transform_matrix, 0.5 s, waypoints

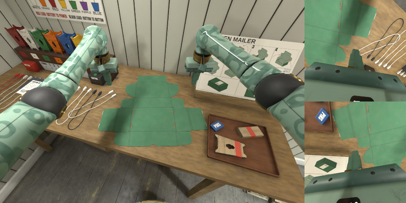R 610 -203 186, 0 0 -100, -1 100 0, 0. L 609 207 183, -1 0 -100, -1 100 0, 0. Base. Head 0 49. Camera 116 0 607, 66 0 -75, 0 -100 0
right matrix: -1.000 -0.015 -0.001 0.610 -0.015 1.000 0.000 -0.203 0.001 0.000 -1.000 0.186; gripper: 0.000
left matrix: -1.000 -0.014 -0.010 0.609 -0.014 1.000 0.004 0.207 0.010 0.005 -1.000 0.183; gripper: 0.000
base: 0.000 0.000 0.000
head: -0.002 0.851

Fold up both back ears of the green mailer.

right matrix: -1.000 -0.015 0.000 0.610 -0.015 1.000 0.002 -0.203 0.000 0.002 -1.000 0.066
left matrix: -1.000 -0.014 -0.012 0.609 -0.014 1.000 0.004 0.207 0.012 0.004 -1.000 0.063
